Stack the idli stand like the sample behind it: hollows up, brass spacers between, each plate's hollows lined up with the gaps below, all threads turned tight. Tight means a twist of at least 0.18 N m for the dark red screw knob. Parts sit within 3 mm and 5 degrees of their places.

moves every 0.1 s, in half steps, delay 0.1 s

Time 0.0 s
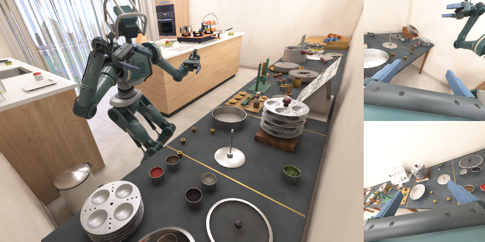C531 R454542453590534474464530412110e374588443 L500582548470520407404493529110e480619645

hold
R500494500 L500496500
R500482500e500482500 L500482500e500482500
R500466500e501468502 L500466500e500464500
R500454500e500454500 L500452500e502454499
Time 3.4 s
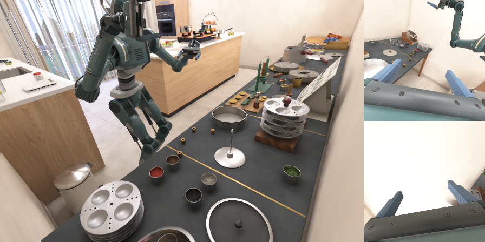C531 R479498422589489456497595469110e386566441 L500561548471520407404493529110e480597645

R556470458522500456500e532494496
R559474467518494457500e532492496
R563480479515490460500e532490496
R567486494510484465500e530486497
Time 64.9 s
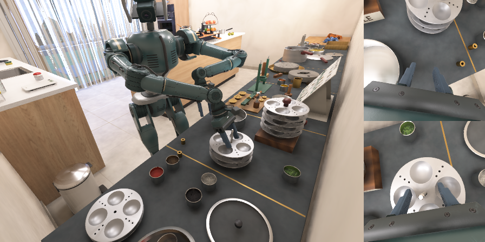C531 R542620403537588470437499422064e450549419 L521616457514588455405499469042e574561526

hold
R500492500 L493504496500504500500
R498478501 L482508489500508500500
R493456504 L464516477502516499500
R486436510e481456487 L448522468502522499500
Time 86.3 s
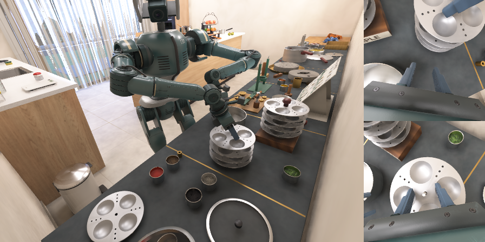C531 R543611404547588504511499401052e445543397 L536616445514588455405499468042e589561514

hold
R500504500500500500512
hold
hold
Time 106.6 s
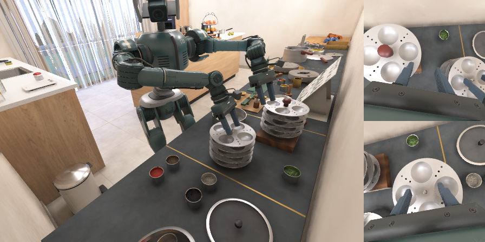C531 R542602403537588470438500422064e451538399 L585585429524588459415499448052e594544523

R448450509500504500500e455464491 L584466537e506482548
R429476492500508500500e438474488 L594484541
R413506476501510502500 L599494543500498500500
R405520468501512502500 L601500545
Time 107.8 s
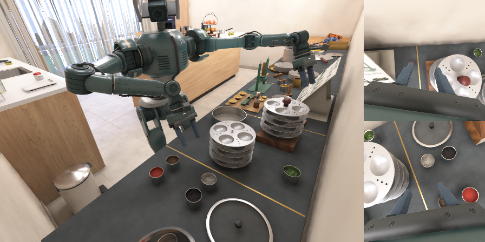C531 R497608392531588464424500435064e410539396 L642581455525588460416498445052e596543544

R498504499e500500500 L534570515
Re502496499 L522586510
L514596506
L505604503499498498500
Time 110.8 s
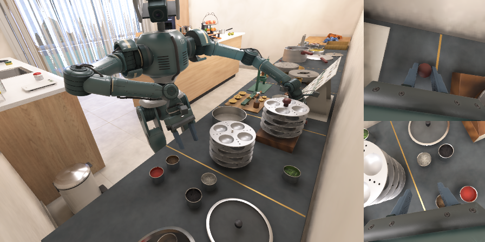C531 R496610392530588463423499436064e409539396 L653637458535588468433499426030e593562533

hold
hold
L500482500
L500460500
L500436500500502500500
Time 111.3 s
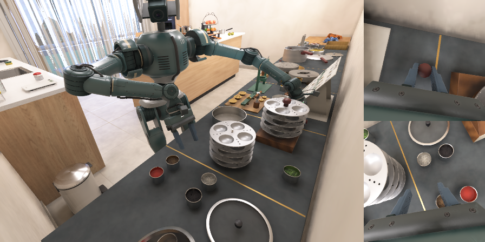C531 R496610392530588463423499436064e409540396 L653634458535588468433499426030e593561534

L500420500500504500500
L499404498500508500500
L498396499500512500500
L498390501500514500500
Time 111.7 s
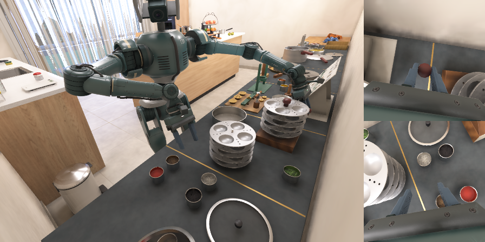C531 R496610392530588463423499436064e409540396 L652616458534588466430500429030e595555538

L498390499500512500500
L491398497501512502500
L482408497501514502500
L469420495500514500500
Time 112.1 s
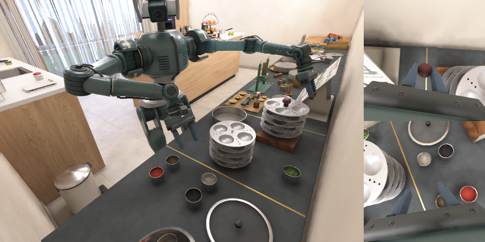C531 R496610392530588463423499436064e409540396 L651596458531588464424499435030e596547542

L458432494500512500500e500476515
L443446492500512500500e499478519
L432458489500512500500
L417474488500512500500
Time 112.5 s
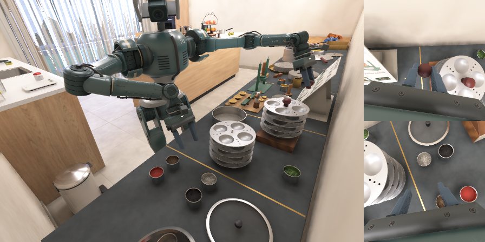C531 R496610392530588463423499436064e409539396 L640580456527588460417500444030e596542545

L406484487500514500500
L395494486501514502500
L391498485499512502500
L389500486501512502500
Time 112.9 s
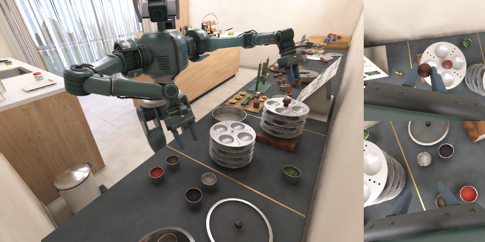C531 R496610392530588463423499436064e409539396 L620577453523588458412500452030e595541549

L391500485501514502500
L388500484500514500500e504496486
L388502484500514500500e500494479
L390502481501514502500e503494470
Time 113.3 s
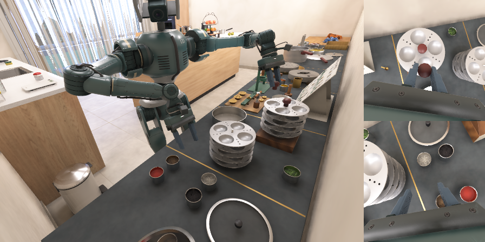C531 R496610392530588463423499436064e409539396 L599577450519588456409500459030e595541548

L394504480501514502500
L398508472500512500500
L404514464500512500500
L411518454501514502500
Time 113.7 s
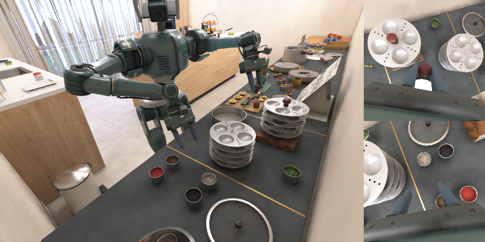C531 R496610392530588463423499436064e409539396 L573578445515588455405500469030e596541539

L417524446501514502500
L425530437500512500500e487508414
L430536429498512501500e480508414
L434538422498514501500
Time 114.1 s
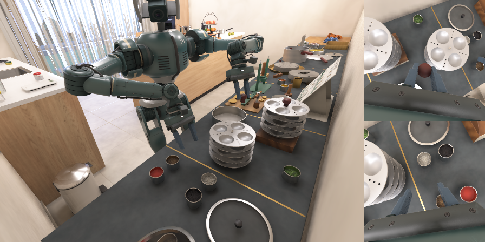C531 R496610392530588463423499436064e409539396 L556584432510588454402500479030e594543521

L439540422500514500500
L444538427500512500500
L454534437498510501500
L470524455
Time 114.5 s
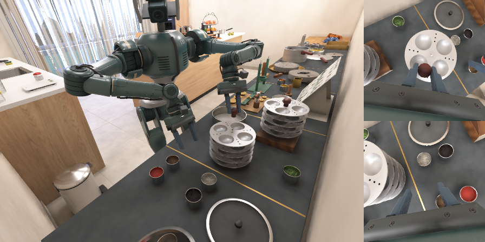C531 R496610392530588463423499436064e409540396 L543592416505588453401499488030e587546503

L481514472500504500500
hold
L497502497
hold
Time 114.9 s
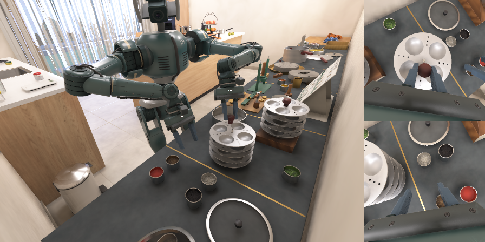C531 R496610392530588463423499436064e409540396 L540595411504588453400499490030e583549496

hold
L503502491
L505504482
L504506478499500498500
L502506479
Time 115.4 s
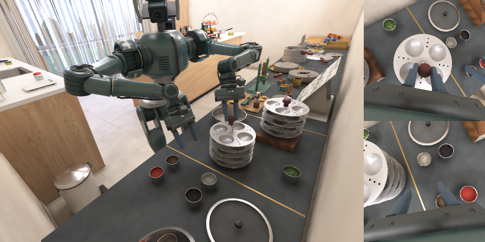C531 R496610392530588463423499436064e409540396 L540595409504588453400499490030e583549495

L502506480
L503508482498500501500
L502512487
L500516494
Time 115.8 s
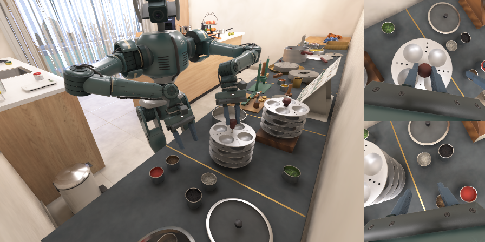C531 R496610392530588463423499436064e409540396 L541597405504588452400500490030e581550493

L500518500
L501516502
L500510500
hold
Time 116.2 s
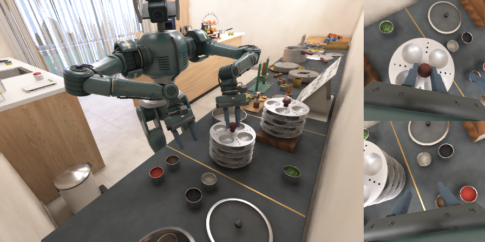C531 R496610392530588463423499436064e409540396 L541600404504588452400499490030e580552493

hold
L500504500500500500518
hold
hold
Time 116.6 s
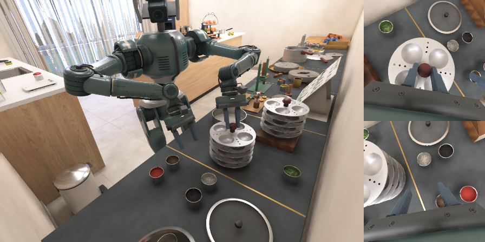C531 R496610392530588463423499436064e409540396 L541601404504588452400499490036e580552493

hold
L500498500
hold
L500496500
L500490500
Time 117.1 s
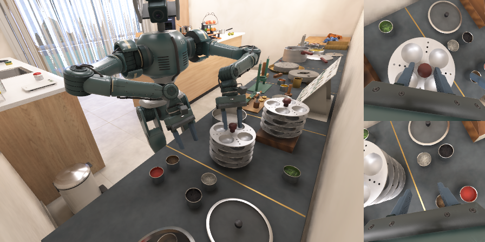C531 R496610392530588463423499436064e409540396 L541601404504588452400499490048e580552493

L500482500502500499500
L500472500504500499500
L500472500509500502500
L500480500518500503500
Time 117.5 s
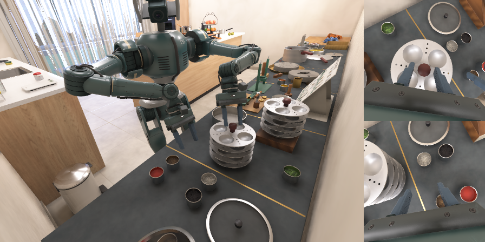C531 R496610392530588463423499436064e409540396 L541596404504589454400500490048e580550492

L501490502526500503500
L501496502532500503500
L501498502534500502500
L499496502534500502500
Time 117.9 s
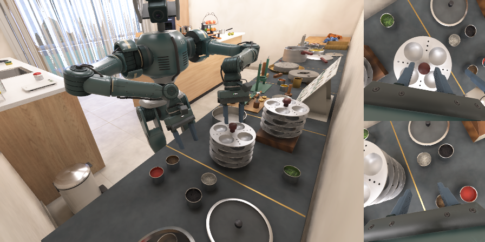C531 R496610392530588463423499436064e409540396 L541594404502596472400499490048e576546487

L499498502532500503500
L499502502528500502500
L499510502521500502500
L501520502513500500500
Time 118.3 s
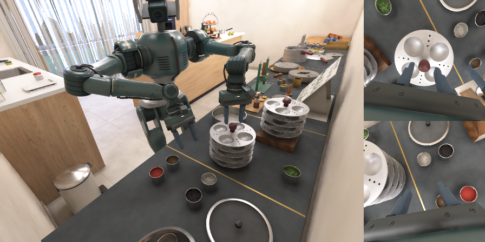C531 R496610392530588463423499436064e409540396 L540594405500600494400499491048e568544479

L502528499506500500500
L502530499
L500526500
hold
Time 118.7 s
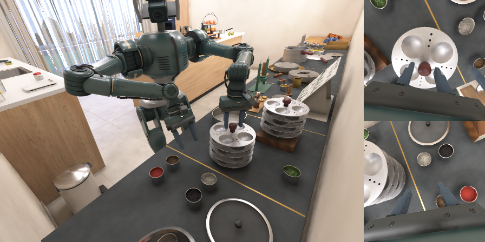C531 R496610392530588463423499436064e409540396 L541600405500600499400499490048e565546476

hold
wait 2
L500500500500500500497
hold
hold
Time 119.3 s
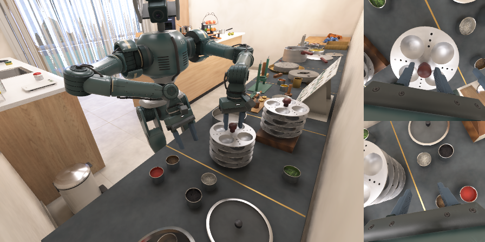C531 R496610392530588463423499436064e409540396 L540601405500600499400500490047e565547477

L500500500500500500497
hold
L500500500500500500497
hold
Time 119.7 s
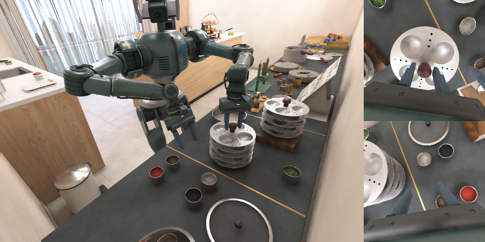C531 R496610392530588463423499436064e409540396 L540601405500600499400500490042e565547477

L500500500500500500497
hold
L500500500500500500497
hold
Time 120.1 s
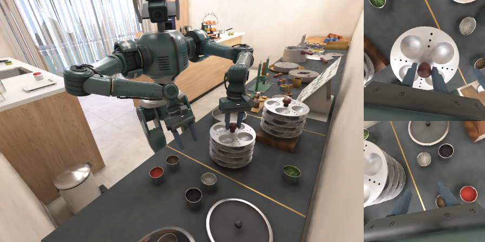C531 R496610392530588463423499436064e409540396 L541601405500600499400500490036e565547477

L500500500500500500497
hold
L500500500500500500497
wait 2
L500500500500506500500
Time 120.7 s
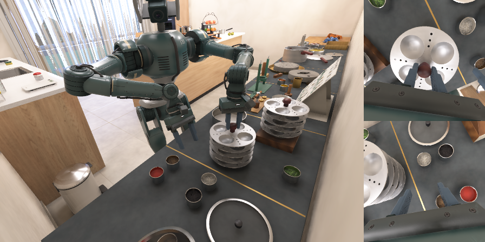C531 R496610392530588463423499436064e409540396 L540601405500600499400499491031e565547477

L500500500500542500500
L500500500500580500500
L500500500500598500500
L500500500500602500500
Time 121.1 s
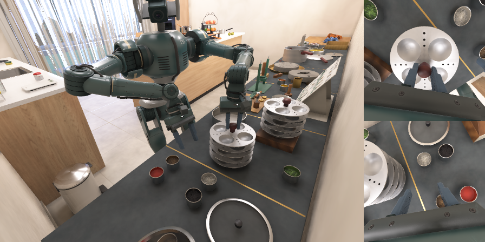C531 R496610392530588463423499436064e409540396 L540601405499600499402500520030e565547477

L500500500500602500500
L500500500500602500500
L500500500500602500500
L500500500500602500500
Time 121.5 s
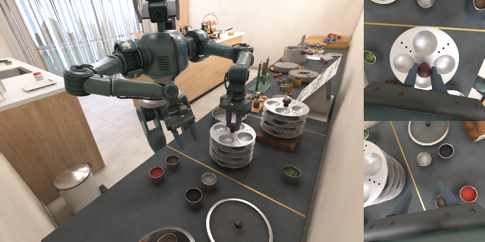C531 R496610392530588463423499436064e409540396 L540601405499600499442500582030e565546477

L500500500500604500500
L500500500500602500500
L500500500498602501500
L500500500498604501500
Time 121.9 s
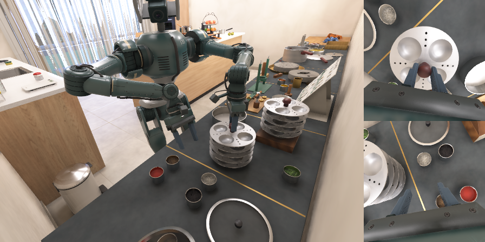C531 R496610392530588463423499436064e409540396 L540601405499600500504500600030e565546476

L500498500499602498500
L500498500499602498500
L500498500500602500500
L500498500500604500500
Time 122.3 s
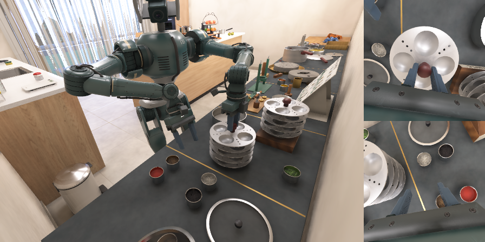C531 R496610392530588463423499436064e409540396 L540601405499600500578501563030e565545476

L500498500500602500500
L500498500500596500514
L500498500500560500500
L500500500500522500500
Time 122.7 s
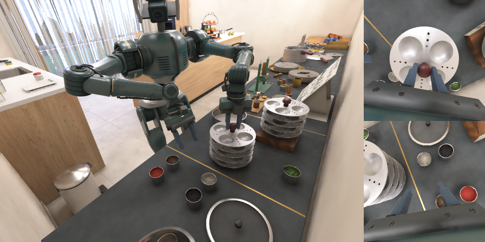C531 R496610392530588463423499436064e409540396 L540601405499600500600501494036e565545476

L500502500500504500500
L500502500500492500500
L500500500500454500500
L500500500500414500500
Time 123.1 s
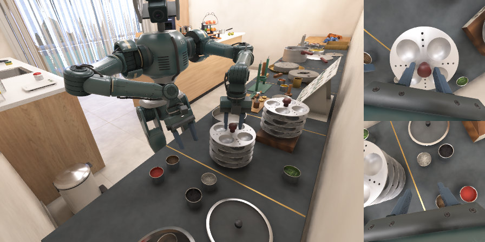C531 R496610392530588463423499436064e409540396 L540601405499600500599501486044e565545476

L500500500500394500500
L500500500500388500500
L500500500500388500500
L500500500500388500500
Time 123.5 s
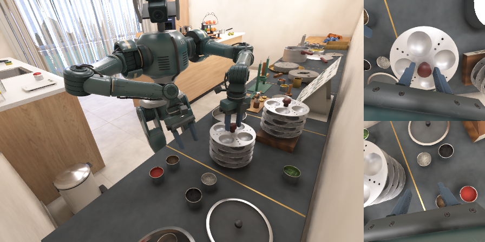C531 R496610392530588463423499436064e409540396 L540601405499600500584501554044e565545476

L500500500500388500500
L500500500500388500500
L500500500500388500500
L500500500498390501500
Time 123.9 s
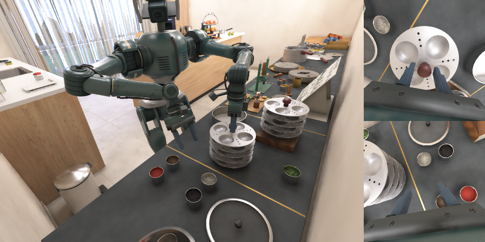C531 R496610392530588463423499436064e409540396 L540601405499600500517501599044e565545476

L500500500498390501500
L500500500501388502500
L500500500501388502500
L500500500500388500500
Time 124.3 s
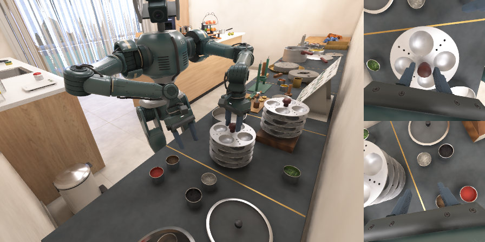C531 R496610392530588463423499436064e409540396 L540601405499600499439500580044e566546477

L500500500500388500500
L500500500500388500500
L500500500500390500500
L500500500500388500500
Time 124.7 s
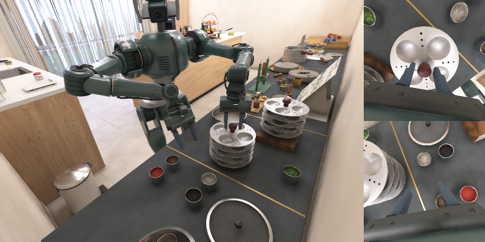C531 R496610392530588463423499436064e409540396 L540601405500600499400500510044e565546477

L500500500500388500500
L500500500500388500500
L500500500500388500500
L500500500501390502500
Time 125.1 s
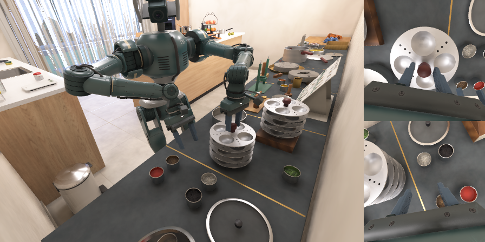C531 R496610392530588463423499436064e409540396 L540601405500600499425499433044e565547476

L500500500501390502500
L500500500500388500500
L500500500500388500500
L500500500500388500500
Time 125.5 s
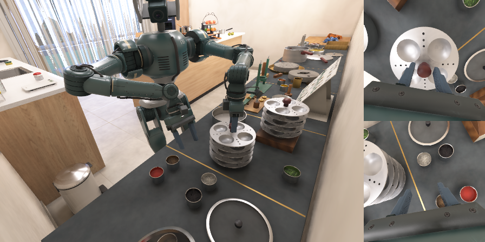C531 R496610392530588463423499436064e409540396 L541601405500600499487499401044e565547476

L500500500500388500500
L500500500500396500500
L500500500500434500500
hold
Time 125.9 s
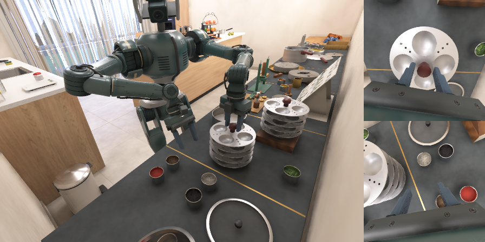C531 R496610392530588463423499436064e409540396 L540601405500600500570500429044e565548476

L500500500501496502500
hold
L500500500500500500497
hold
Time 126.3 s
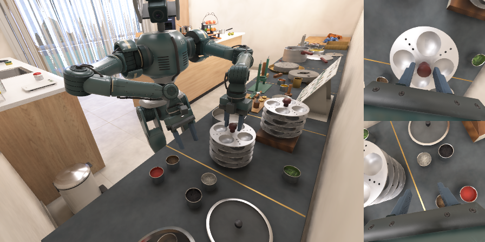C531 R496610392530588463423499436064e409540396 L540601405499600500578501437044e565548476

hold
L500500500500500500497
hold
L500500500500500500497
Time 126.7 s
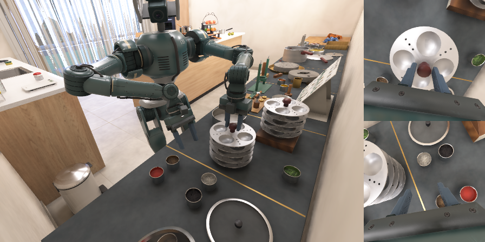C531 R496610392530588463423499436064e409540396 L540601405499600500578500437038e565548476

hold
L500500500500500500497
hold
L500500500500500500497
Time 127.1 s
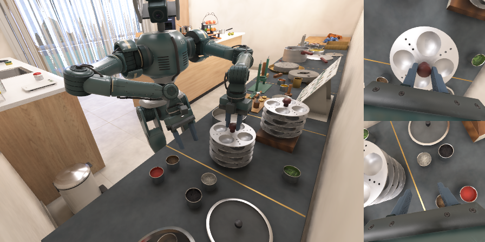C531 R496610392530588463423499436064e409540396 L540601405499600500578500437033e565548476

hold
hold
L500500500500508500500
L500500500500546500497
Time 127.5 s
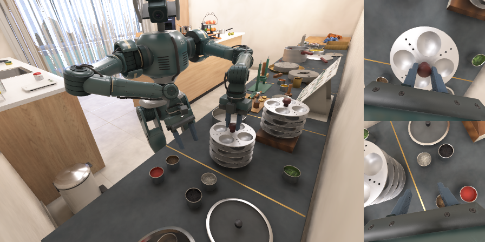C531 R496610392530588463423499436064e409540396 L540601405499600500578500437031e565548476

L500500500500588500500
L500500500500606500500
L502500499500610500500
L502500499500612500500
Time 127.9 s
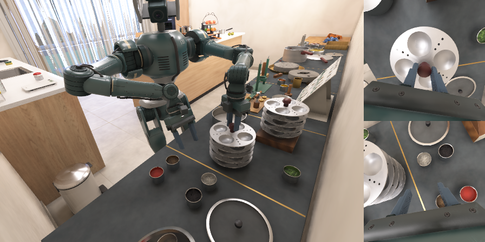C531 R496610392530588463423499436064e409540396 L540601405499600500536500407031e565548476

L502500499499612498500
L502500499499612498500
L502500499500612500500
L502500499500612500500
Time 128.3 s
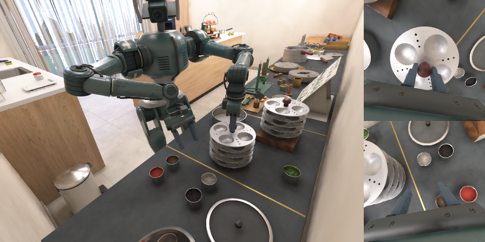C531 R496610392530588463423499436064e409540396 L540601405500600500455500410031e565547476

L502500499500610500500
L500500500500610500500
L500500500500612500500
L499500498498612501500
